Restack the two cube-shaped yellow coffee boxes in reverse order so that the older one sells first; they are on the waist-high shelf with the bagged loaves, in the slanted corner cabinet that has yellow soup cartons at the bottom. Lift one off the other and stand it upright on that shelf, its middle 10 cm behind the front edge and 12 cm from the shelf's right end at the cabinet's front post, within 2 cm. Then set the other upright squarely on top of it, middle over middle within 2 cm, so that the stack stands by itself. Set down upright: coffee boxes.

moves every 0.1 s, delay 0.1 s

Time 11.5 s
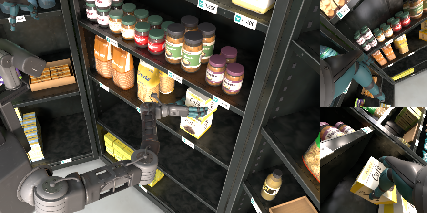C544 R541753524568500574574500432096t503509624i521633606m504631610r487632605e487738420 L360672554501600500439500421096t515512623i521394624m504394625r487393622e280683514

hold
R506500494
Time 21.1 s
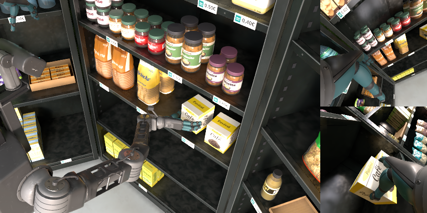C544 R537775527572500569569500428096t502509624i522634606m504631610r488632605e476748429 L360672554501600500439500421096t515512623i521394624m504394625r487393622e280683514

R500459501e514480495
R500465501
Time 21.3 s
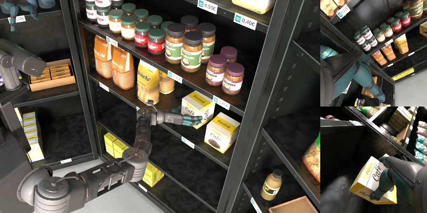C544 R537765527572500569569500428096t502509624i522634606m504631610r488632605e480743427 L360672554501600500439500421096t515512623i521394624m504394625r487393622e280683514

R500472500
R500479500
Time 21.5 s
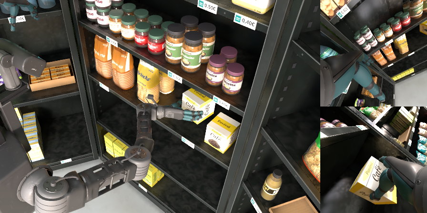C544 R537759527572501569569500428096t502509624i522634606m504631610r488632605e481741426 L360672554501600500439500421096t515512623i521394624m504394625r487393622e280683514

R500484500
R499491501
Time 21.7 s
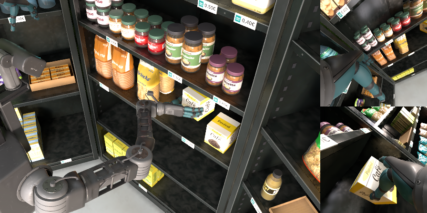C544 R537755527572500569569500428096t502509624i522634606m504631610r488632605e482740426 L360672554501600500439500421096t515512623i521394624m504394625r487393622e280683514

R500494501
hold
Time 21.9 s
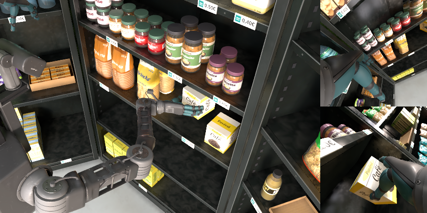C544 R537753527572500569569500428096t502509624i522634606m504631610r488632605e482739426 L360672554501600500439500421096t515512623i521394624m504394625r487393622e280683514

hold
hold
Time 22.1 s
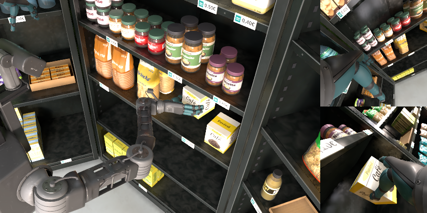C544 R537753527572500569569500428096t502510624i522634606m504631610r488633605e482739426 L360672554501600500439500421096t515512623i521394624m504394625r487393622e280683514

R505500495500499499500
R512500490500498499500
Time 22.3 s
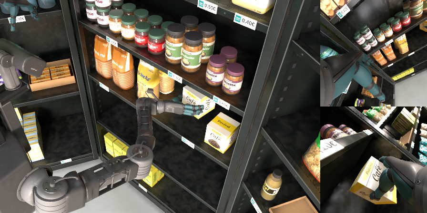C544 R537753527572500569569500428096t502510624i522634605m504631610r488633605e483739425 L360672554501600500439500421096t515512623i521394624m504394625r487393622e280683514

R523499481501496500500
R530499476501493500500
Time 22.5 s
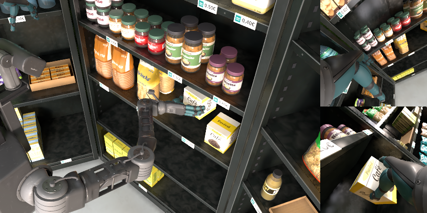C544 R540753524571500571571500429096t502510624i522634605m504631610r488633605e486739420 L360672554501600500439500421096t515512623i521394624m504394625r487393622e280683514

R536499471501493500500
R538500469501494500500
